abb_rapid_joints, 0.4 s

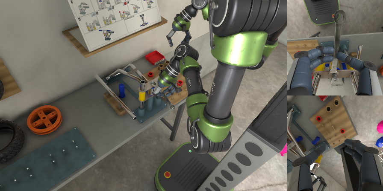R joints -6 -2 122 30 -92 137, 455 -126 302, 0 0 -100, -54 -84 0, 48, tips 0 -33 145, 12 32 146, -12 32 146. L joints -38 -20 123 -41 -114 -79, 302 135 217, 4 -1 -100, 25 97 0, 4, tips 0 11 129, 12 -11 131, -12 -11 131. Torso joints 830. Base. Camera -62 656 960, 44 -46 -77, -69 -72 4
T_ROB_R: MoveAbsJ [-6.0,-2.5,122.3,30.0,-91.9,137.2], vmax, fine, tool0;
T_ROB_R: g_MoveTo 48.3;
T_ROB_R: Set_thumb [0.0,-33.4,145.2];
T_ROB_R: Set_index [11.5,31.9,146.5];
T_ROB_R: Set_middle [-11.5,32.2,146.2];
T_ROB_L: MoveAbsJ [-38.3,-20.3,123.4,-41.1,-113.5,-78.9], vmax, fine, tool0;
T_ROB_L: g_MoveTo 4.2;
T_ROB_L: Set_thumb [0.0,10.6,128.6];
T_ROB_L: Set_index [11.5,-10.6,130.8];
T_ROB_L: Set_middle [-11.5,-10.8,131.0];
Set_torso [830.4];
Set_base [0.0,0.0,0.0];

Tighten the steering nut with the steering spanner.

T_ROB_R: g_MoveTo 48.5;
T_ROB_R: Set_thumb [0.0,-33.6,145.3];
T_ROB_R: Set_index [11.5,32.0,146.4];
T_ROB_R: Set_middle [-11.5,32.1,146.3];
T_ROB_L: MoveAbsJ [-37.4,-19.6,122.2,-41.1,-112.7,-79.3], vmax, fine, tool0;
T_ROB_L: g_MoveTo 0.0;
T_ROB_L: Set_thumb [0.0,4.7,124.7];
T_ROB_L: Set_index [11.5,-7.4,129.2];
T_ROB_L: Set_middle [-11.5,-6.3,128.5];
Set_base [0.1,0.1,0.0];
